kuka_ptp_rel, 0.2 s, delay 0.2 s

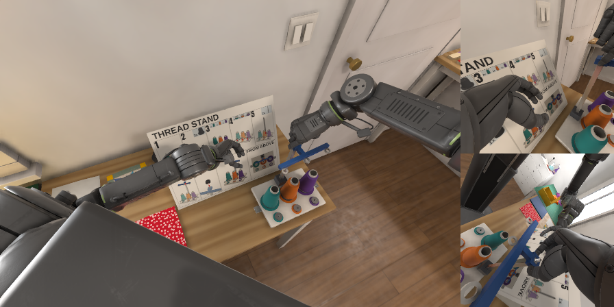R joints 83 20 -101 68 131 -67 -109, 523 -5 253, 16 20 -97, -75 66 1, 12, tips 12 22 104, 13 55 105, 5 38 53, -8 36 46, -18 35 42. L joints 0 41 -29 125 12 -54 82, 449 136 194, 20 -58 -79, -94 -34 0, 27, tips 13 -19 104, 20 -59 105, 5 -59 105, -8 -34 56, -18 -33 50. Torso joints 883. Base. Head 23 56. Camera 119 29 741, 51 22 -83, 39 -92 0

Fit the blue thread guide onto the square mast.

R: PTP_REL {A1 0.01, A2 0.02, A3 -0.01, A4 0.05, A5 -0.01, A6 0.02, A7 0.02}
R: GRIP(16.8)
R: SET_thumb({thumb_x 0.1, thumb_y -3.7, thumb_z 0.1})
R: SET_index({index_x -0.1, index_y 2.5, index_z 0.2})
